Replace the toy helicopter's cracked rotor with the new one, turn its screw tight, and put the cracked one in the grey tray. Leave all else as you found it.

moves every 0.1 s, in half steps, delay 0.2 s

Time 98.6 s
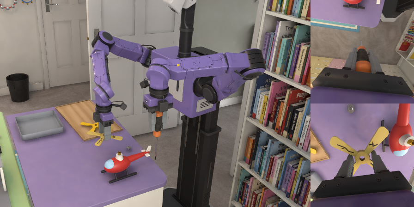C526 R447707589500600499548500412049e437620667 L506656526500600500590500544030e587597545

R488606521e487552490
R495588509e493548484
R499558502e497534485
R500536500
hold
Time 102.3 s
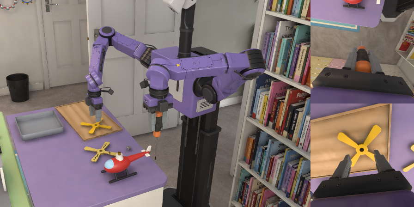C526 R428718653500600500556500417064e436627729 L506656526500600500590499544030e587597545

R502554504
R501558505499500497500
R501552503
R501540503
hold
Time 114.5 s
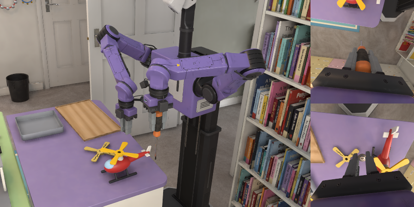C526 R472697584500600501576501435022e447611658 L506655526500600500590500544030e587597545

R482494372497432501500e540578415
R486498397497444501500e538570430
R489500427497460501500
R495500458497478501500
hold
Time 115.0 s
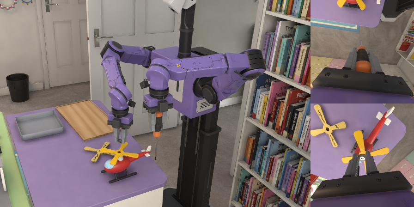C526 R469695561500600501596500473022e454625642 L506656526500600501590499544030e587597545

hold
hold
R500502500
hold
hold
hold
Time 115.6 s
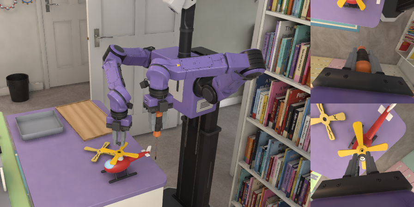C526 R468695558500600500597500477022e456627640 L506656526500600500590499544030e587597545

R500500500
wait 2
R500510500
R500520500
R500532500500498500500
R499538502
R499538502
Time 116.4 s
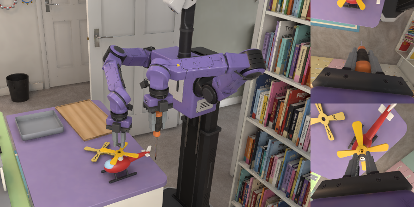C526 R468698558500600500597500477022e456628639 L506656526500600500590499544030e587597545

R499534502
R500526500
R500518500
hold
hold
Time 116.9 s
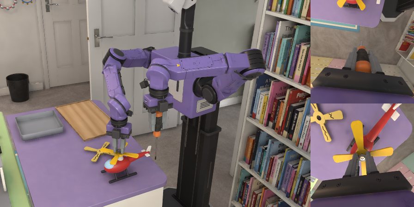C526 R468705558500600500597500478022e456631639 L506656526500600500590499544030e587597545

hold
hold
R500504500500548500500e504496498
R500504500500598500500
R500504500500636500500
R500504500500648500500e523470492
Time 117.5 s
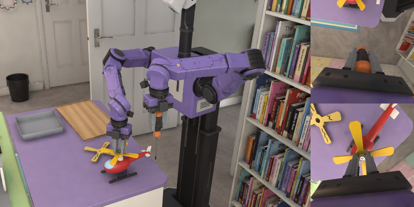C526 R468705558500600500591500458022e456630638 L506655526500600500590500544030e587597545

R500504500500652500500
R500504500500652500500
R500504500500654500500e529470494
R500504500500646500500
R500504500500606500500
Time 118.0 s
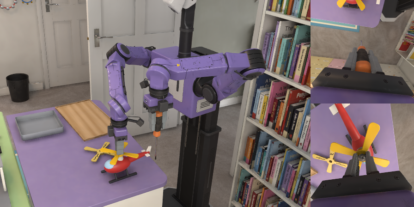C526 R468705558500600500507500400022e462623637 L506656526500600500590499544030e587597545

hold
hold
hold
hold
hold
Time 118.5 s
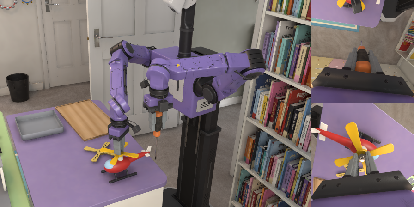C526 R468705558500600500462500408022e465620636 L506656526500600500590499544030e587597545

R499504502500502500523
hold
hold
hold
R500496500 L495498504500502500500
R500484500 L485494510500506500500
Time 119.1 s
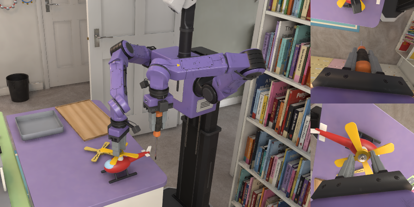C526 R468705558500600500461500408045e465620636 L506656526500600500590499544030e587597545

R507470504500490500500 L469490521500512500500
R520458514500476500500 L451484532500518500500
R542460527501450498500e490470522 L436478542499522502500
R564472542501420498500e483470525 L428476548499526502500
R581494552500400500500e479480525 L428476548499528502500
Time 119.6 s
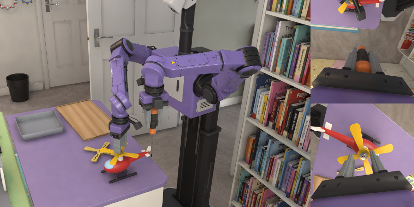C526 R471700559500600500472500404045e465616638 L499653530501600500594499535030e581594546

R591514555500390500500e480490518 L428476548502528501500
R582526550500400500500e483502509 L435480544502524501500
R565530540501420498500e487510502 L448482534502520501500
R542526527501448498500e491512499 L465488524
R524516514500472500500e495510497 L481494512500508500500
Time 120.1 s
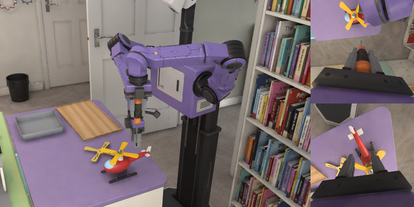C526 R487702569500600500540500409045e461614642 L485649540501600501598499518030e568590549

Re498504499
hold
hold
hold
R499528502501498498500 L489508515500486500500
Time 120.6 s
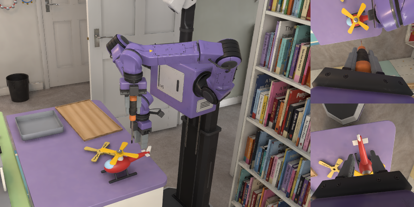C526 R491704571500600500551500414045e460615642 L483648541501600501599499514030e566590549

R498556503501496498500 L476518530500472500500
R499584506 L459530550500454500500e460484525
R498590503500496500500 L451538561500444500500
R501578503e499544481 L451538561499444502500
R500558500 L457534554499452502500
R502534501 L473522535499468502500
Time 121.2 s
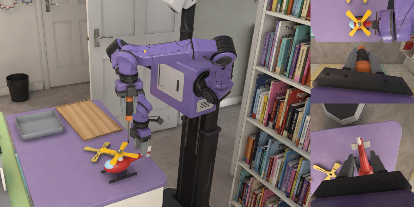C526 R490717572501600501553501415045e461622638 L476653549501600501592499539030e558587555

hold
hold
hold
hold
hold
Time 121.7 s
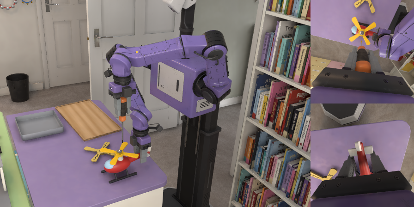C526 R490723572500600501554501416045e460625637 L472657555500600500583500555030e554586558

hold
R500498500500500500460 L496508507
R500500500500500500460 L493518512
R500500500500500500460 L486530520
L483536525
L483536525
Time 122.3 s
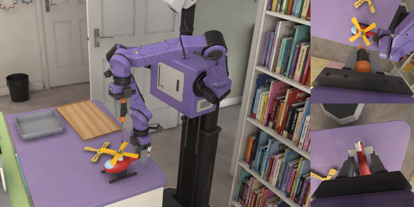C526 R490722572500600501554501416045e460625637 L471659556500600500583500555030e553586559

L486532520e481508496
R500500500500500500477 L490520513
L496510507
hold
hold
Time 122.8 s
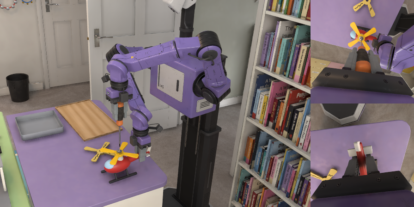C526 R490723572500600501554500416023e460625637 L468665560500600500584500555030e549587559

hold
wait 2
L499512497500494500500
L499524497500488500500
L499530497500488500500
L498528499500496500500
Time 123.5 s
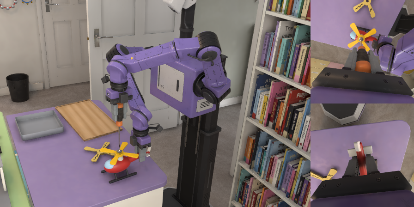C526 R490723572500600501554500416023e460625637 L468667560500600500582500557030e548587559

L500518500500514500500
L502508501500536500500
L507504500500574500500e510524462
L508504498500610500500
L509504496500634500500e518546434
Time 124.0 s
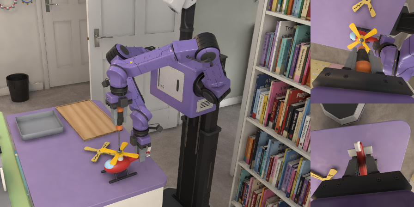C526 R490723572500600501554500416023e460625637 L468670560500600500590500544030e548589557

L510504494501646498500e515552435
L508504493501648498500e512556435
L508504491501650498500e509558441
L506504490501650498500e506558446
L504504489501650498500e504558454
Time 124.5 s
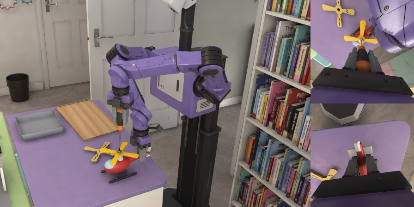C526 R490723572500600501554500416023e460625637 L470670559500600499586500448030e551599544

L503504488501650498500e501558459
L500504488501652498500e498556464
L497504489499652497500e493554468
L496504491498652499500e491554472
L495504493498650499500e489552475
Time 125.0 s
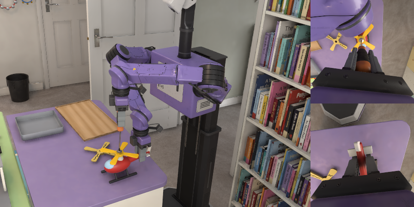C526 R490723572500600501554500416023e460625637 L470670557500600500495500400030e551610536

L493504492498650499500e487552479
L491504495498650499500e485550482
L490504497498650499500e483550486
L491504499498650499500e482550487
L491504499500652500500e484550488
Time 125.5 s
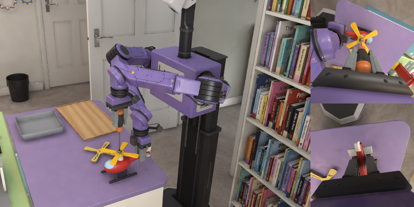C526 R490723572501600501554500416023e460625637 L468670556500600500410500456030e549620531

L492504502500652500500e483550490
L493504505500652500500
L493504508497650501500e482550494
L495504509499650502500e481550496
L498504508500650500500e483552497
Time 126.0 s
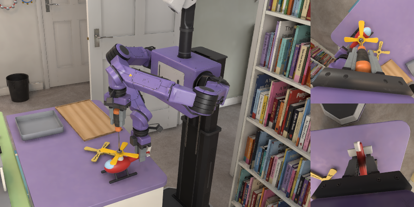C526 R490723572501600501554500416023e460625637 L467670557500600500419500558030e545630530

L499504509500652500500e486556496
L502504508500652500500e488558497
L504504509501652503500
L505504507502650501500
L506504506502642501500
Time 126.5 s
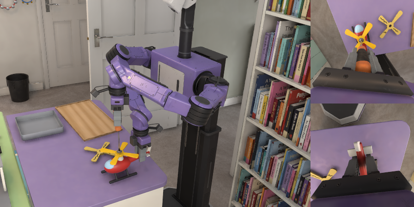C526 R490723572501600501554500416023e460625637 L467670559500600500513500599030e541640529

L504504505502604501500e497524501
hold
hold
hold
hold
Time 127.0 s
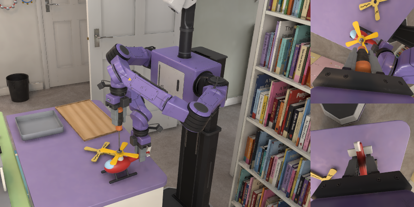C526 R490723572501600501554500416023e460625637 L468670560500600500571500571030e541644530

hold
L498490499502452501500
L496478495502400501500
L495476493502362501500e514440499
L494482490500348500500e515440502
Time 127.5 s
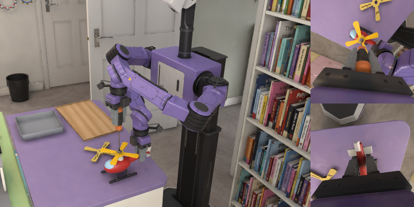C526 R490723572501600501554500416023e460625637 L468669559500600501554500584030e541641529

L496494491500346500500e514446504
L497498489498344499500e516448505
L500500488498344499500e518448506
L502500489500344500500e519448507
L503500490499344502500e518450508
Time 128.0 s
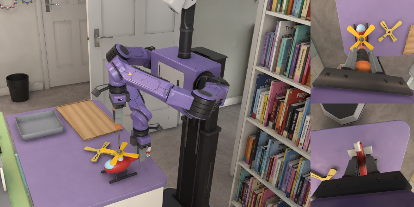C526 R490723572501600501554500416023e460625637 L467668557500600500449500586030e544629530

L507500492500344500500e520452509
L508500493500344500500e519452511
L510500494500344500500e518450513
L511500497500344500500e516450516
L510500499500344500500e514450520
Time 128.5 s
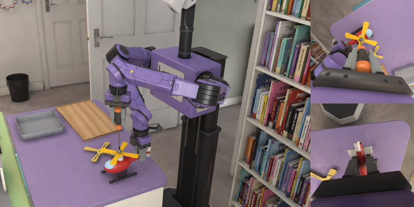C526 R490723572501600501554500416023e460625637 L468668556500600500400500491030e549619532

L510500503500344500500e512448523
L509500505500344500500e511448525
L508500507500344500500e509446528
L507500508500344500500e506446534
L504500509500344500500e505444540
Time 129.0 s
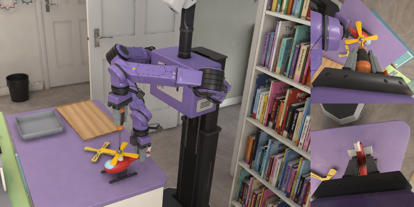C526 R490723572501600501554500416023e460625637 L470668556500600499465499406030e551609536

L504500509500344500500e503444543
L501500510502342501500e500444548
L498500511502342501500e495446553
L495500509500344500500e491446559
L493500508500344500500e486448564
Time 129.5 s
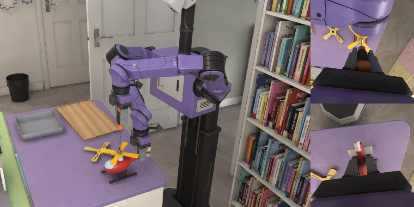C526 R490723572501600501554500416023e460625637 L471669558500600500569500428030e552597546

L491500504500344500500e483450569
L491500504500344500500e481454572
L490500501500344500500e479458576
L488502500499350502500e477466575
L492508498499382502500e479476560
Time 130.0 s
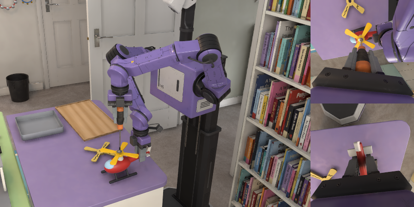C526 R490723572501600501554500416023e460625637 L469669560501600501595499531030e548587560

L494512499499424502500e483488537
L498512499500474500500
L502506501500518500500
L506504501500570500500
L509504501500614500500e519526439
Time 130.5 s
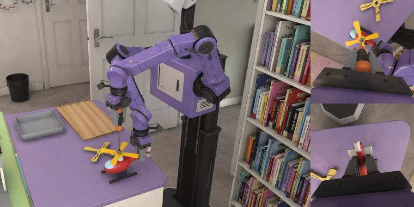C526 R490723572501600501554500416023e460625637 L468670559500600500568500573030e546584567

L510504499500642500500e522538422
L511504497501654498500e522546418
L510504494501658498500e518550420
L508504493501658498500e515554426
L508504491501658498500e512558431
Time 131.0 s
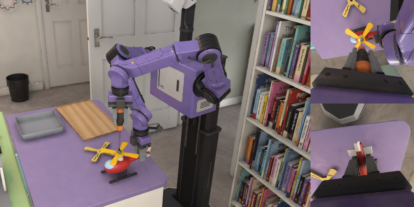C526 R490723572500600501554500416023e460625637 L470670559500600499599500490030e550590554

L508504491501658498500e509560436
L504504489501658498500e506562441
L503504488499658497500e501562447
L500504488499658497500e497560454
L497504489499658497500e495558460
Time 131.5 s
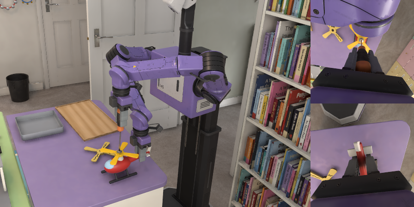C526 R490723572500600501554500416023e460625637 L470670557499600500534500406030e552602541

L496504491499658497500e492558465
L493504492499660497500e490558469
L492504493500660500500e488556472
L491504495500658500500e488554477
L492504498500658500500e486552480
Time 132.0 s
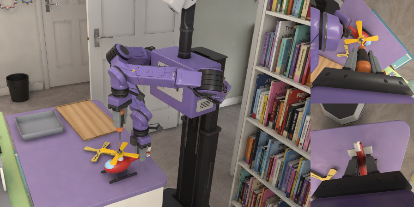C526 R490723572501600501554500416023e460625637 L469670556500600500430500428030e550613534

L491504499498658499500e485554482
L492504502498658499500e483552486
L494504503498658499500
L495504504500658500500e485550489
L496504507500658500500
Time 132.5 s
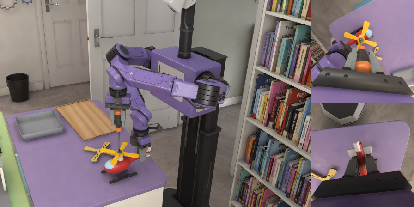C526 R490723572501600501554500416023e460625637 L467671556500600500405500531030e547623531

L498504508500658500500e484556491
L499504509500658500500e483558493
L502504508500658500500e485560494
L505504507500658500500
L506504506502658501500
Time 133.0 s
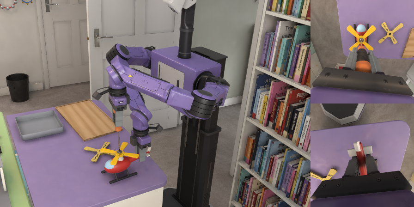C526 R490723572501600501554500416023e460625637 L467671558500600500487500599030e543634529

L507504504502650501500e492554498
L505504503502610501500
hold
hold
hold
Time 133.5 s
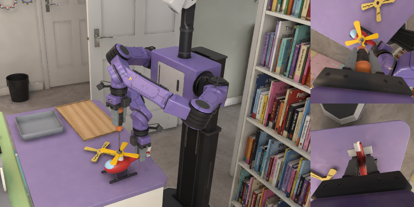C526 R490723572501600501554500416023e460625637 L468671559500600500569500572030e542642529

hold
hold
L498490496502452501500
L494478494502402501500
L493476492502362501500e510438503
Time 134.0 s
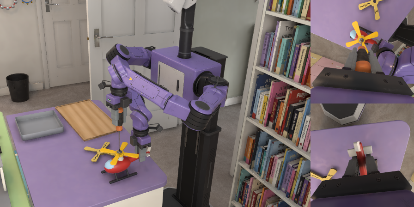C526 R490723572501600501554500416023e460625637 L468671559500600500567500574030e542642529

L494482490500350500500e511442504
L496494491500346500500e513448505
L497498489500344500500e515450506
L500500488500344500500e517450507
L502500489500344500500e518448508
